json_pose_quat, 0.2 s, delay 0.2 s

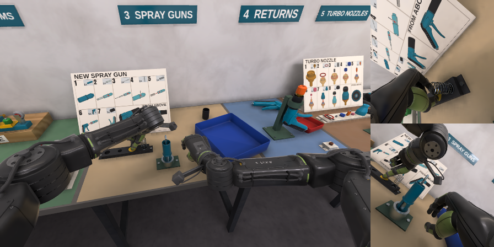R 537 -115 838, 56 7 -83, 82 11 56, 18, tips 15 30 124, 23 63 125, 7 63 125, -10 40 66, -22 39 60. L 636 99 814, -10 44 -89, -97 -24 -1, 0, tips 16 -38 124, 17 -55 125, 6 -44 72, -10 -40 64, -22 -39 58. Base. Head -11 35. Camera 109 -19 1282, 80 -16 -58, -20 -98 0
{"right": {"position": [0.537, -0.115, 0.838], "rotation": [0.196, 0.629, 0.720, 0.217], "gripper": 0.018, "thumb": [0.015, 0.030, 0.124], "index": [0.023, 0.063, 0.125], "middle": [0.007, 0.063, 0.125], "ring": [-0.010, 0.040, 0.066], "little": [-0.022, 0.039, 0.060]}, "left": {"position": [0.636, 0.099, 0.814], "rotation": [0.145, -0.766, 0.599, 0.180], "gripper": 0.000, "thumb": [0.016, -0.038, 0.124], "index": [0.017, -0.055, 0.125], "middle": [0.006, -0.044, 0.072], "ring": [-0.010, -0.040, 0.064], "little": [-0.022, -0.039, 0.058]}, "base": [0.000, 0.000, 0.000], "head": [-0.199, 0.620]}

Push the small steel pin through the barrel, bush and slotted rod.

{"right": {"index": [0.024, 0.063, 0.125], "middle": [0.007, 0.064, 0.125]}, "left": {"position": [0.636, 0.099, 0.813], "rotation": [0.145, -0.766, 0.600, 0.179], "gripper": 0.003, "thumb": [0.016, -0.034, 0.124], "index": [0.016, -0.060, 0.125], "middle": [0.006, -0.044, 0.074], "ring": [-0.010, -0.040, 0.066], "little": [-0.021, -0.039, 0.059]}}
